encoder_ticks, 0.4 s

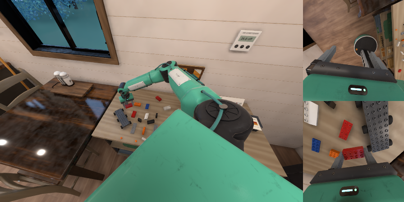R joints 74 39 -107 72 -96 61 -122, 657 -324 83, 1 -3 -100, 37 93 -2, 63. L joints 144 78 -122 129 111 -100 50, 391 374 500, 0 0 -100, 0 -100 0, 110. Torso joints 771. Base. Head -46 49. Camera 110 -55 797, 46 -47 -75, -72 -70 0
2895,2497,827,2869,955,2741,661,63,3681,2938,658,3517,3306,914,2614,110,771,0,0,2048,1526,2601

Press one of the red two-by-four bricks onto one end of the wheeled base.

2873,2344,849,2713,977,2754,551,50,3682,2938,659,3519,3307,914,2616,110,771,0,0,2048,1526,2601
